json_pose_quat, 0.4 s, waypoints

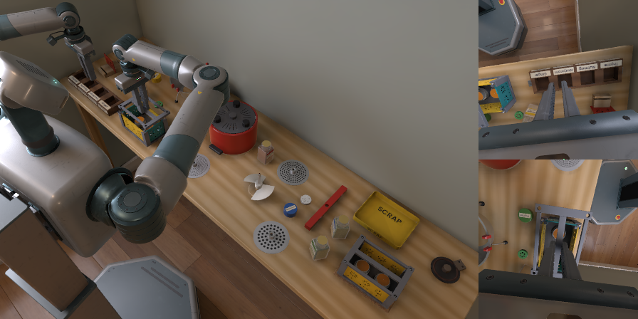R 499 208 137, 0 0 -100, -98 17 0, 14. L 515 503 146, 0 0 -100, 17 99 0, 16. Base. Camera -163 -663 1117, 52 35 -78, 56 -83 0
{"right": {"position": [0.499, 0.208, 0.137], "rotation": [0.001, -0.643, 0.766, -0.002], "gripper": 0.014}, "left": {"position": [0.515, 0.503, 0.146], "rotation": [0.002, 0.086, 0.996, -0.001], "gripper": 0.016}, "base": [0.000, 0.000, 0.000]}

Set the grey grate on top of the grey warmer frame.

{"right": {"position": [0.502, 0.230, 0.125], "rotation": [0.000, -0.643, 0.766, 0.002], "gripper": 0.000}}
